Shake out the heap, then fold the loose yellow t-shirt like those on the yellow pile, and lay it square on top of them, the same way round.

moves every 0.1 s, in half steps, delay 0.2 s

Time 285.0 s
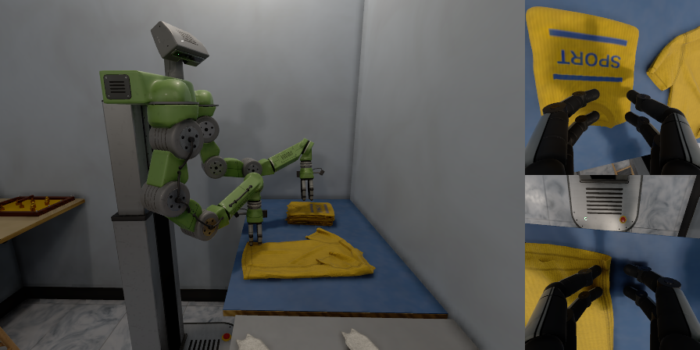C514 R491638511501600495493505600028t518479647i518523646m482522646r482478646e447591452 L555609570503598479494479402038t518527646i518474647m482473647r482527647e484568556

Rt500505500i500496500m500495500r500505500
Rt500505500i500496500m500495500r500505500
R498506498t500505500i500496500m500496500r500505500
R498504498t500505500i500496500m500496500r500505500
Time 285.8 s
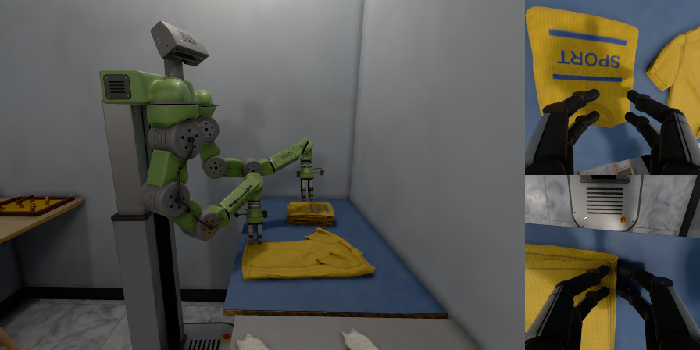C514 R491638511501600495493505600009t518490646i518515646m482513646r482488646e447591452 L555609570503598479494480402038t518527646i518474647m482473647r482527647e484568556

Rt500504500i500496500m500495500r500504500
Rt500504500i500496500m500495500r500504500
Rt500504500i500496500m500495500r500504500
Rt500503500i500495500m500494500r500505500
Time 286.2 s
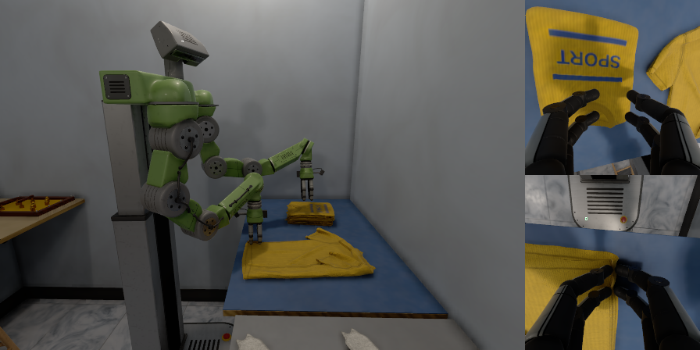C514 R491638511501600495493505600001t518494647i518511646m482509647r482491646e447591452 L555609570503598479494480402038t518527646i518474647m482473647r482527647e484568556

Rt501500500m500494500r500505500
Ri500494499m500494499r500506499
Rt500500499i500493499m500494499r500502499
Ri500493499
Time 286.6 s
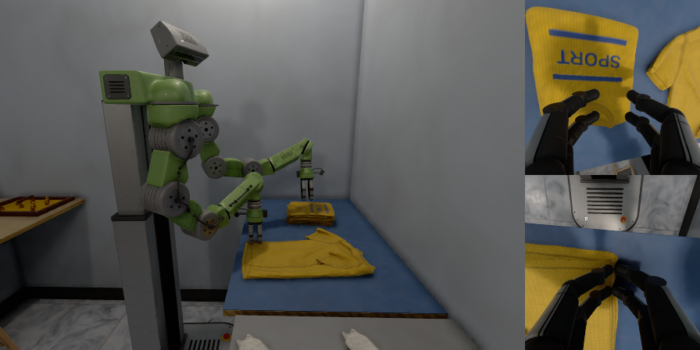C514 R491637511501600495493505600000t518492647i518509648m482505648r482492648e447591452 L555609570503598479494480402038t518527646i518474647m482473647r482527647e484568556

R498504498i500493499
Rt500503499i500495498m500495498r500505498
R498504496t500522488i500470481m500470480r500531482
Rt500537474i500453458m500453456r500549459
Rt500544461i500446439m500448438r500554441
Rt500544462r500553442
Rm500449440
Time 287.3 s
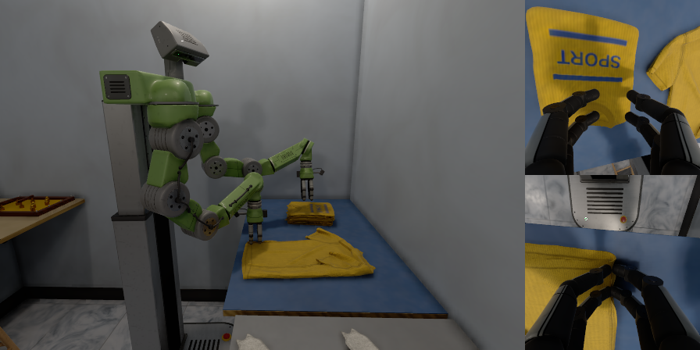C514 R491638511501600495493505600000t518494646i518507647m482502646r482494646e447591452 L555609570503598479494480402038t518527646i518474647m482473647r482527647e484568556

Rt500541464i500446441r500553443
Rt500541465
R496502498
R498504498
hold
hold
hold
R498502498
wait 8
R498500496504500500500 L498498498500502500500
R498496494508500500500 L500500496
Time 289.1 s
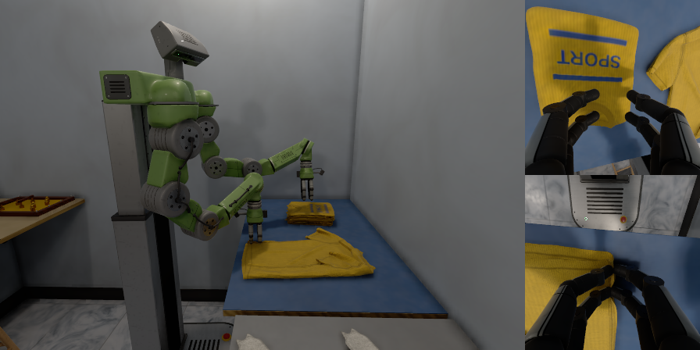C514 R491638511501600495493505600000t518495645i518508647m482502646r482493646e447591452 L555609570503598479494480402038t518527646i518474647m482473647r482527647e484568556

R498492494514500500500 L502502490502504500500
R498488494518500503500 L504504486502508502500
R498486494522500503500 L507506484502510502500e508486492
R498488494524500503500 L509508478502510502500e506484490
